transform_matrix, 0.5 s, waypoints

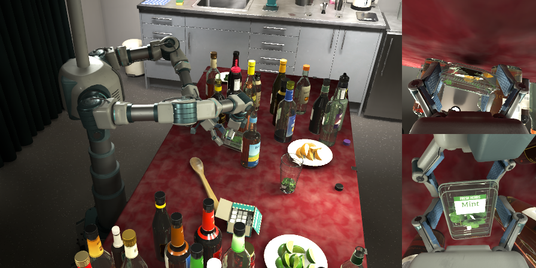R 596 -109 957, -15 28 -95, 47 86 18, 91. L 573 -99 933, 60 -37 -71, 41 90 -13, 95. Camera 215 -1507 1963, 14 81 -57, 98 -17 0
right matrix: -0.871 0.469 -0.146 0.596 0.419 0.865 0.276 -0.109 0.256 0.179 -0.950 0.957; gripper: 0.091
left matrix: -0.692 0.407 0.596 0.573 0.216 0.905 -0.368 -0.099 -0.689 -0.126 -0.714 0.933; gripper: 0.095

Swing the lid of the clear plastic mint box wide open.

right matrix: -0.877 0.464 -0.122 0.602 0.415 0.861 0.293 -0.113 0.241 0.206 -0.948 0.962; gripper: 0.083
left matrix: -0.695 0.423 0.581 0.566 0.226 0.896 -0.382 -0.099 -0.682 -0.135 -0.719 0.927; gripper: 0.086
